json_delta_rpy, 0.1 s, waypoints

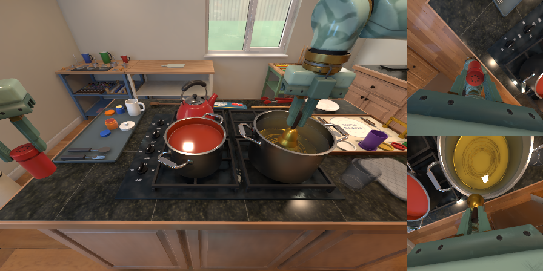R 406 -294 298, 0 0 -100, -34 -94 0, 14. L 406 292 299, -1 -1 -100, 42 -91 0, 37. Base. Head -10 39. Camera 139 -15 503, 77 -13 -63, -17 -98 0

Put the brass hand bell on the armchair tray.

{"right": {"position": {"x": 0.7, "y": 0.5, "z": -0.7}, "rotation": {"roll": -0.2, "pitch": 0.3, "yaw": 0.4}, "grip": 0.00}, "left": {"position": {"x": 0.3, "y": 0.0, "z": -0.2}, "rotation": {"roll": 0.0, "pitch": 0.0, "yaw": -0.2}, "grip": 0.00}, "base": {"forward": -1.0, "left": -7.9, "turn_left": 0.1}}
